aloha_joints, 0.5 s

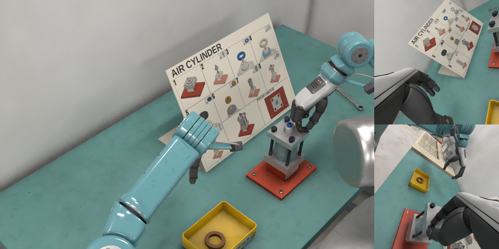R joints 122 50 -82 107 116 -71 -17, 494 -134 169, 0 -1 -100, 22 97 -1, 0, tips 15 36 124, 17 58 125, 6 44 69. L joints 117 54 -72 120 80 -85 50, 526 190 172, 0 0 -100, -96 28 0, 57, tips 15 -10 124, 21 -83 126, 4 -83 125. Torso joints 149. Base. Camera -159 616 1005, 64 -40 -66, -52 -85 0
[2.041, 0.946, -1.265, 2.100, 1.393, -1.492, 0.873, 0.60, 0.015, -0.010, 0.124, 0.021, -0.083, 0.126, 0.004, -0.083, 0.125, 2.124, 0.875, -1.432, 1.875, 2.023, -1.234, -0.303, 0.00, 0.015, 0.036, 0.124, 0.017, 0.058, 0.125, 0.006, 0.044, 0.069, 0.149, 0.000, 0.000, 0.000]

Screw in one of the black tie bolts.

[2.039, 0.946, -1.267, 2.101, 1.391, -1.491, 0.874, 0.61, 0.015, -0.010, 0.124, 0.021, -0.083, 0.126, 0.004, -0.083, 0.125, 2.371, 0.822, -1.619, 2.195, 1.459, -1.359, 1.168, 0.00, 0.017, 0.047, 0.120, 0.019, 0.044, 0.120, 0.006, 0.044, 0.064, 0.149, 0.000, 0.000, 0.000]
